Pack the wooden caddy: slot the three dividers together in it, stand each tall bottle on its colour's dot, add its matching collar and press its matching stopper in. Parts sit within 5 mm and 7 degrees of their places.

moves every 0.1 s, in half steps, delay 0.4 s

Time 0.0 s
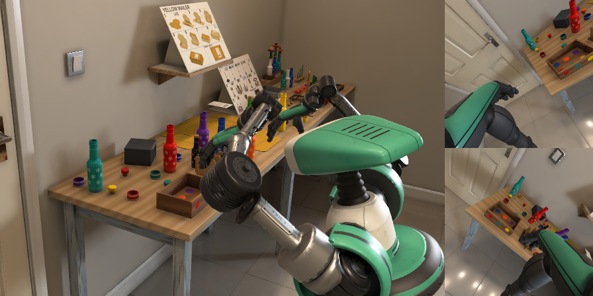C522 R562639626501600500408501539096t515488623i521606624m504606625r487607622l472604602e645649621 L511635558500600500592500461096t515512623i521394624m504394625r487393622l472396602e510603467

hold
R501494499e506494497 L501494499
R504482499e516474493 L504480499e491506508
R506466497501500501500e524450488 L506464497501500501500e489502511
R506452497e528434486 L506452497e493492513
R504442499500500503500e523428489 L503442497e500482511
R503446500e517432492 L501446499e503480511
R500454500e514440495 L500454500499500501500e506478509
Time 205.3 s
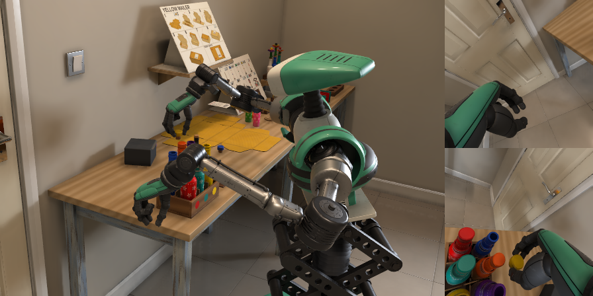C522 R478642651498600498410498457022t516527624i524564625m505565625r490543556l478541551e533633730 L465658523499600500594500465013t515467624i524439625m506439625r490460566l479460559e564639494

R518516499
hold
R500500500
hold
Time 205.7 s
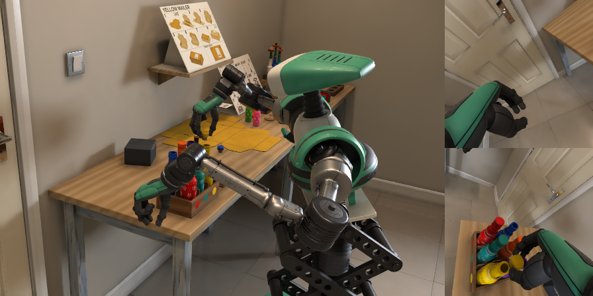C522 R495644651499600499410498456022t516527624i524564625m505565625r490543556l478541551e539633735 L465658523499600500594500465013t515467624i524439625m506439625r490460566l479460559e564639494

R500500500t500514497i498493498m501494498
R500508500499500499500
R500516500
R500520500
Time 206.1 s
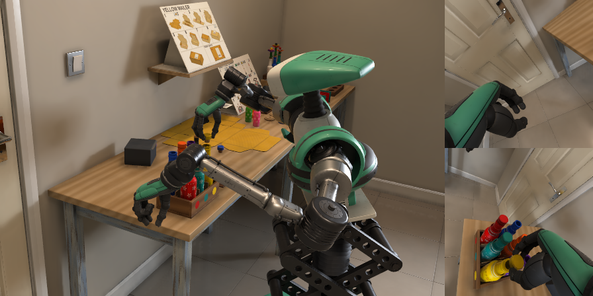C522 R496646651500600499410499456022t516527624i524564625m505565625r490543556l478541551e540633736 L465658523499600500594500465013t515467624i524439625m506439625r490460566l479460559e564639494

R500522500
R500522500
R500520500
R500512500
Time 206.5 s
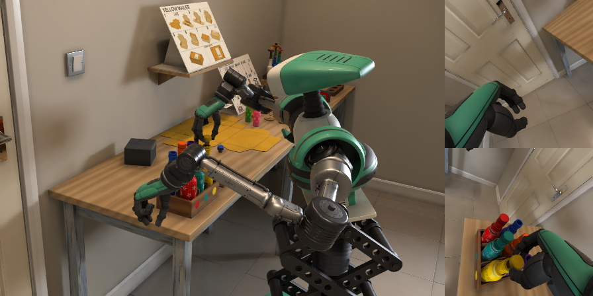C522 R496648651500600498410500456023t515527624i523565625m506565625r490543556l478541551e541634737 L465658523499600500594500465013t515467624i524439625m506439625r490460566l479460559e564639494

hold
hold
hold
R501500501t500507498i499496499m500497499
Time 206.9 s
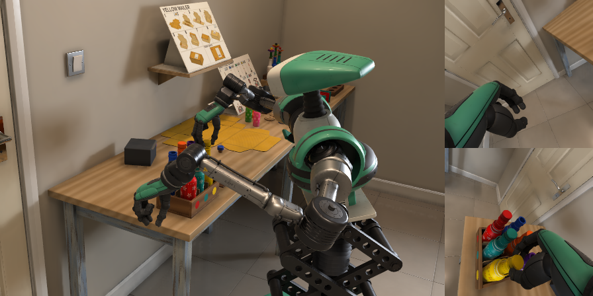C522 R496652651500600498410499456023t515527624i523564625m506565625r490543556l478541551e543636737 L465658523499600500594500465013t515467624i524439625m506439625r490460566l479460559e564639494

Rt500501500i500500501m500499500
R500500500t500499500i500501500m500501500
R500500500t500499500i500502500m500502500
Rt500498500i500502499m500503500
R501496501t500498500i500503500m500503500
R501478504t500492500i500508500m500508500r500499504l500499503
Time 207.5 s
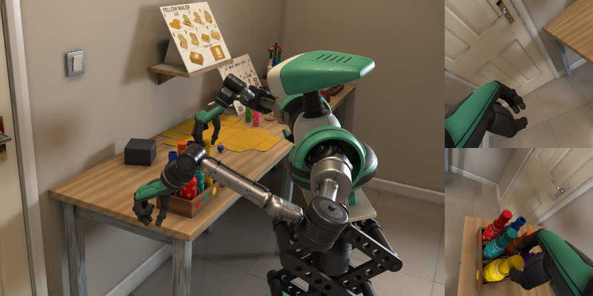C522 R496652651500600498410499456025t515525625i524566626m506566625r490543556l478541551e543636737 L465658523499600500594500465013t515467624i524439625m506439625r490460566l479460559e564639494

R501462513t500492500i500510500m500509500
R504460538r500498507l501498506
R509474569500502500500l501499504
R513496602499504499500i500501500r500501503
